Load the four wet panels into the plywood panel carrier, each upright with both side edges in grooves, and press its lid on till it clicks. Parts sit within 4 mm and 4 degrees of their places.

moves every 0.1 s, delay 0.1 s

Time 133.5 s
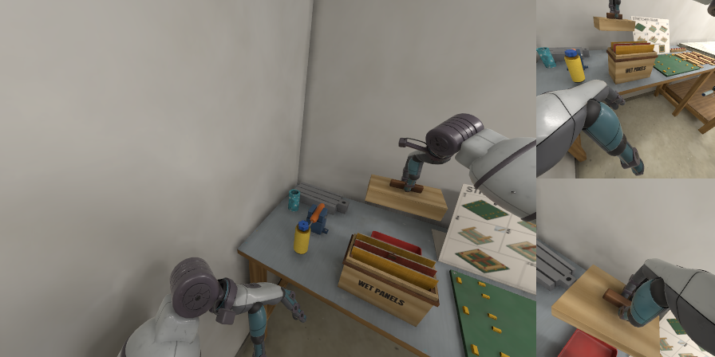C530 R623593392501600501550499586012t521542653i530574654m506575654e654568264 L505636301537582457432493427119t521514652i530370654m506370654e417663234

R469500450499501501500
R469498451499502501500
R468502451t502522493
R468501451
R468500450499501500500e507495484
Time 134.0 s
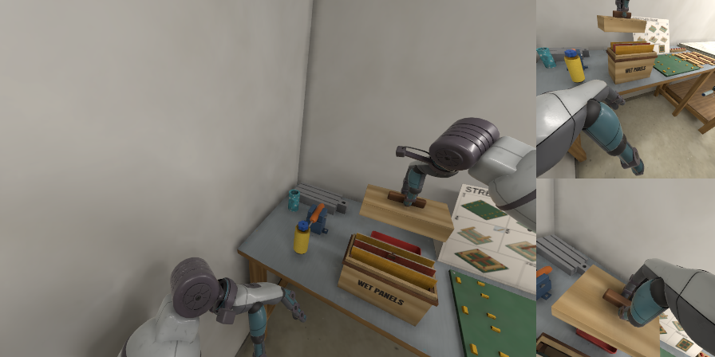C530 R607592367501600501552499585012t521542653i530574654m506575654e659567252 L505636301537582457432493427119t521514652i530370654m506370654e417664234

R468500451e506494487
R469503453498502501500e505496490
R472506457
R480511469
R488515482499500500500
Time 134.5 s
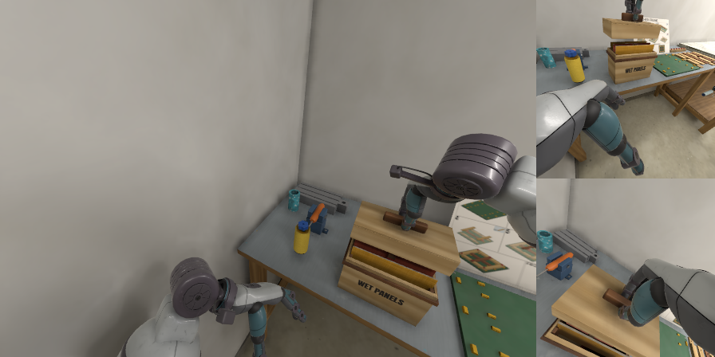C530 R591593344500600501554499584012t521542653i530575654m506575655e661565246 L505636301537582457432493427119t521514652i530370654m506370654e417664234

R495512493
hold
hold
hold
R499510499
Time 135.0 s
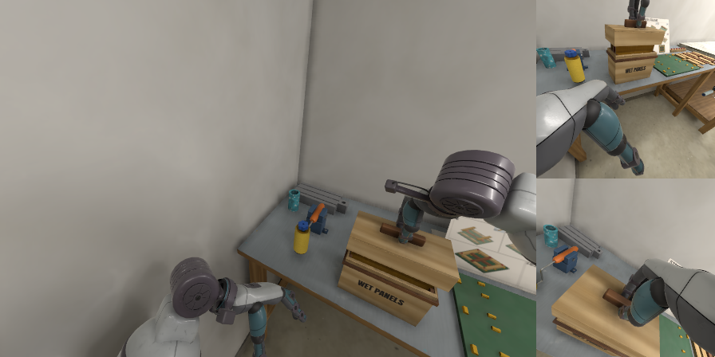C530 R589597341500600500554500584012t521542653i530575654m506575655e661566245 L505636301537582457432493427119t521514652i530370654m506370654e417663234

R500520499
R500524499
R500520500
R500516500
R500513499
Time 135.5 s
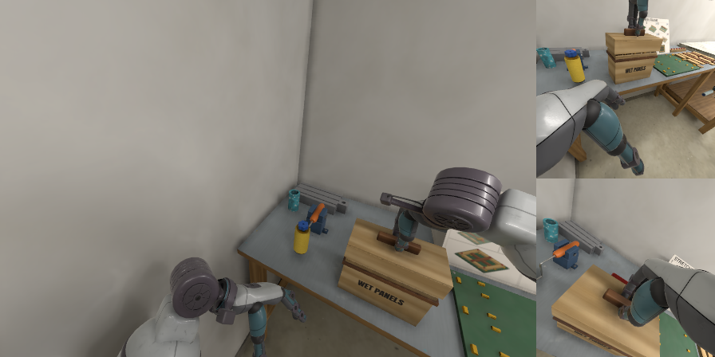C530 R589606340500600500554500584012t521542653i530575654m506575655e661569243 L505636301537582457432493427119t521514652i530370654m506370654e417664234

R500507499
hold
hold
R500502500
R500505500
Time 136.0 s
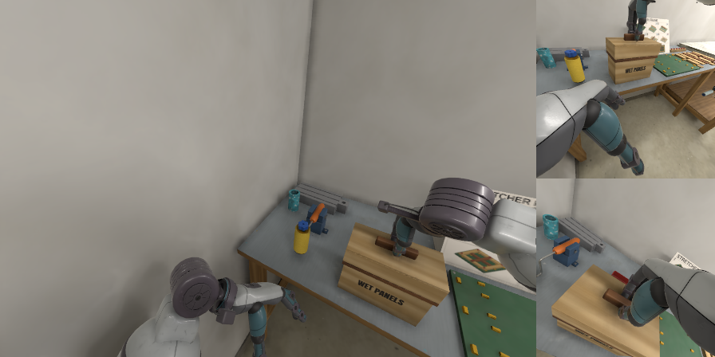C530 R589609340500600500554500584012t521542653i530575654m506575655e661570243 L505636301537582457432493427119t521514652i530370654m506370654e417663234

R500507500
R500510500500500499500
R500513500t501521493i499486495m500491496
R500515501t503522492i499487495
R500515501
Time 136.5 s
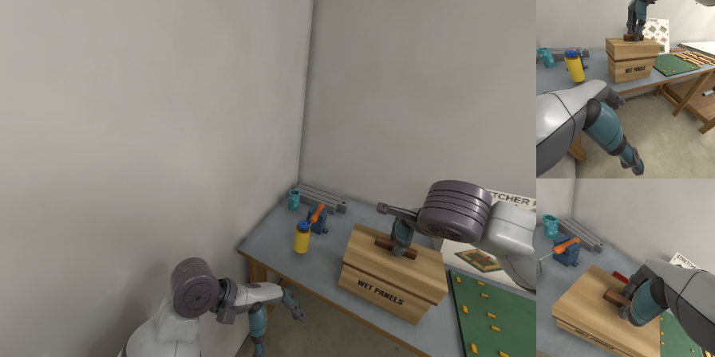C530 R589610341501600501554499584012t521542653i530575654m505575654e662570244 L506637301537582457432493427119t521514652i530370654m506370654e418664235

hold
R501511500
R501507500
R500503500
R500500500
